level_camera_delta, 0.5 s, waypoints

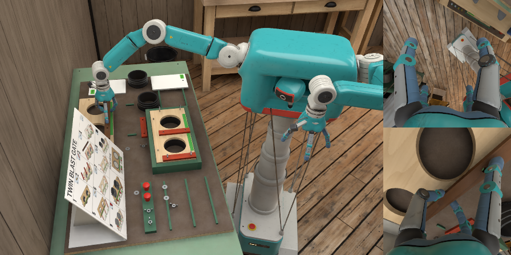R -367 1072 1314, 0 100 1, 99 -1 16, 18, tips 0 -15 122, 89 0 115, 0 16 122, -90 0 114. L 399 841 880, 0 100 0, -98 0 19, 126, tips 0 73 123, 73 0 123, 0 -73 123, -73 0 123. Base. Camera 1135, 1 67 75, 100 -2 0

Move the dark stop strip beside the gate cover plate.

R500510500500500499485t500519487i496500503m500471480r505500504 L500500500500500500500 B500500500
